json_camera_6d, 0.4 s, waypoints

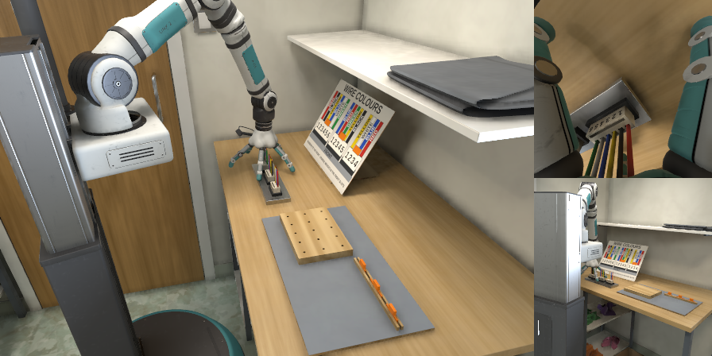R -16 -43 1372, -2 88 47, 98 -8 20, 158, tips 0 -117 127, 113 -37 129, 69 94 130, -69 94 130, -109 -36 133. Base. Camera 630, -4 -88 -48
{"arm": {"position": [-0.016, -0.043, 1.372], "rotation": [-0.214, -0.465, 0.859, 0.977, -0.081, 0.200], "gripper": 0.158, "thumb": [0.000, -0.117, 0.127], "index": [0.113, -0.037, 0.129], "middle": [0.069, 0.094, 0.130], "ring": [-0.069, 0.094, 0.130], "little": [-0.109, -0.036, 0.133]}, "base": [0.000, 0.000, 0.000]}

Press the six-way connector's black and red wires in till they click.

{"arm": {"position": [-0.016, -0.047, 1.369], "rotation": [-0.205, -0.458, 0.865, 0.978, -0.061, 0.200], "gripper": 0.158, "thumb": [0.000, -0.117, 0.128], "index": [0.112, -0.037, 0.129], "middle": [0.070, 0.095, 0.128], "ring": [-0.070, 0.095, 0.128], "little": [-0.112, -0.036, 0.128]}, "base": [0.000, -0.001, 0.000]}
